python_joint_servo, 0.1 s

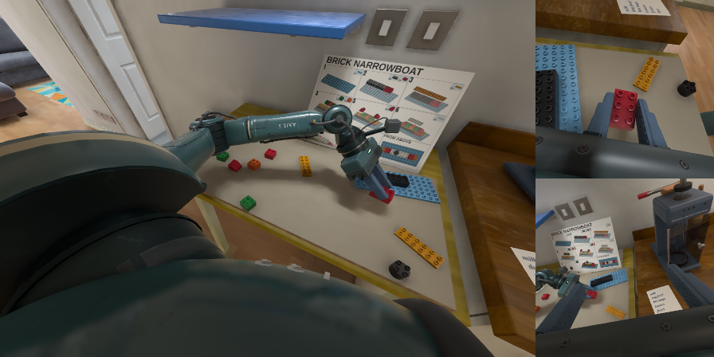R joints 48 75 18 139 -86 86 39, 346 -274 387, 87 33 -38, 34 -94 -5, 110. L joints 65 39 -66 97 -77 58 -42, 488 23 86, 4 -78 -62, -100 -5 0, 30. Torso joints 356. Base. Head 41 47. Camera 89 53 424, 51 45 -73, 66 -75 0
right.servo_j([0.839, 1.310, 0.310, 2.419, -1.510, 1.509, 0.677])
right.gripper.move(0.110)
left.servo_j([1.136, 0.679, -1.155, 1.692, -1.338, 1.005, -0.725])
left.gripper.move(0.030)
torso.move(0.356)
base.move(0.000, 0.000, 0.000)
head.move(0.719, 0.818)

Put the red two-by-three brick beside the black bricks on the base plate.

right.servo_j([0.839, 1.309, 0.310, 2.419, -1.510, 1.509, 0.677])
left.servo_j([1.179, 0.565, -1.177, 1.541, -1.412, 0.958, -0.647])
left.gripper.move(0.000)
head.move(0.716, 0.818)
